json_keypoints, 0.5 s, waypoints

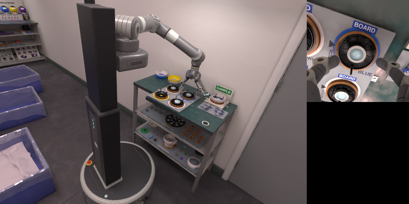R 583 -87 69, -1 0 -100, 45 -89 0, 75, tips 0 -50 173, 30 123 159, 0 49 176, -30 123 159. Base. Camera -406 -824 674, 55 65 -53, 79 -60 9
{"arm": {"points": [584.4, -86.6, 188.6, 561.7, -44.6, 68.6, 604.5, -129.8, 68.6], "thumb": [0.0, -49.9, 172.8], "index": [30.3, 122.9, 158.7], "middle": [0.0, 48.7, 176.1], "ring": [-30.3, 123.1, 158.5]}, "base": [0.0, 0.0, 0.000]}

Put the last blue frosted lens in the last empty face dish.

{"arm": {"points": [601.9, -91.2, 211.1, 549.6, -85.2, 91.2, 650.7, -111.8, 91.4], "thumb": [0.0, -54.3, 176.0], "index": [30.3, 125.3, 156.3], "middle": [0.0, 52.5, 177.7], "ring": [-30.3, 125.1, 156.6]}, "base": [0.1, 0.0, 0.000]}
